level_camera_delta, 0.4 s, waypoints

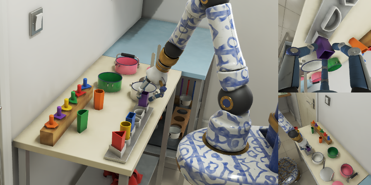R 105 800 1597, -35 92 17, -90 -38 21, 44, tips 0 -28 146, 26 16 147, -28 16 147. Base. Camera 885, 4 44 90, 99 -10 0

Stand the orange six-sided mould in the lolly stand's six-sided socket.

R467417501489517504518t500490500i509504499m495503499 B500501500
